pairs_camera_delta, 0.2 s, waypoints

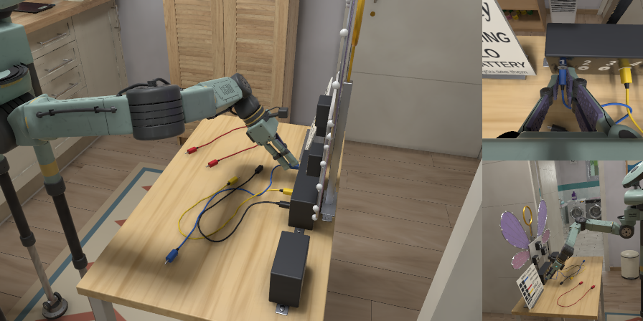R 133 -2 1118, 61 73 30, -25 53 -81, 13. Base. Camera 675, 1 -83 -55

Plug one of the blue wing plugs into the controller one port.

position x=+9 y=+2 z=-2 rotation rx=-1.0 ry=+1.6 rz=-2.4 grip=-13 | base forward=+0 left=+0 turn_left=+0.0
